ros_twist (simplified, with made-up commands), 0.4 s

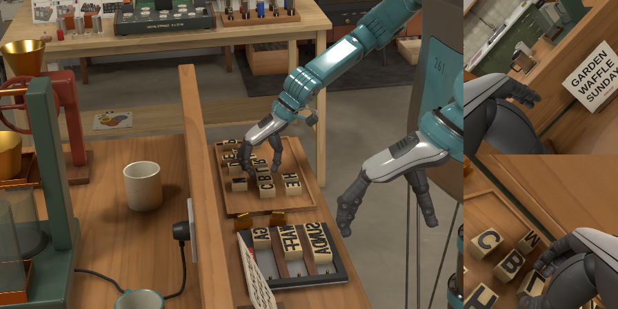R 369 -383 32, 0 -1 -100, 99 -13 0, 40, tips 15 20 124, 21 74 125, 4 75 126. L 416 340 312, 0 0 -100, -97 26 0, 96, tips 15 12 123, 21 -106 124, 4 -106 125. Base. Camera 834 1122 853, -23 -87 -44, -96 28 -5

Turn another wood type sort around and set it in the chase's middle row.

right_twist: {linear: {x: -0.001, y: 0.000, z: -0.001}, angular: {x: 0.00, y: 0.00, z: 0.00}}
right_gripper: {position: 0.018}
right_thumb: {thumb_x: 0.000, thumb_y: 0.013, thumb_z: 0.000}
right_index: {index_x: 0.000, index_y: -0.013, index_z: 0.000}
right_middle: {middle_x: 0.000, middle_y: -0.013, middle_z: 0.000}
left_twist: {linear: {x: 0.000, y: 0.000, z: 0.000}, angular: {x: 0.00, y: 0.00, z: 0.00}}
left_gripper: {position: 0.096}
left_thumb: {thumb_x: 0.000, thumb_y: 0.000, thumb_z: 0.000}
left_index: {index_x: 0.000, index_y: 0.000, index_z: 0.000}
left_middle: {middle_x: 0.000, middle_y: 0.000, middle_z: 0.000}
cmd_vel: {linear: {x: 0.000, y: 0.000}, angular: {z: 0.000}}
